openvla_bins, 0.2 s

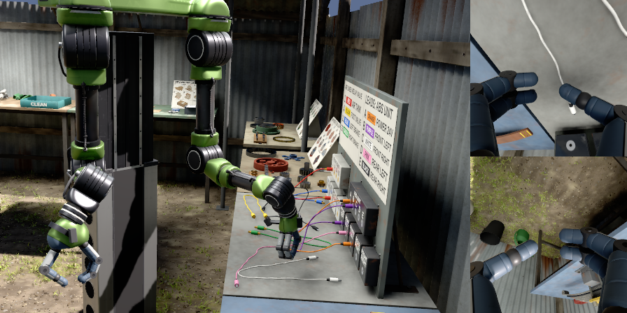R -368 293 1142, 10 99 2, 83 -10 55, 25, tips 0 -21 130, 12 20 131, -12 20 131. L 178 324 1600, 4 100 8, 49 -9 87, 24, tips 0 21 129, 12 -20 130, -12 -21 130. Base. Camera 766, 5 -97 -24

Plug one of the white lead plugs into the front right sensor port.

128 128 128 128 128 128 49 128 128 128 128 128 128 128 128 128 165 134 126 135 100 120 48 128 128 128 128 128 128 128 128 128 128 128 128
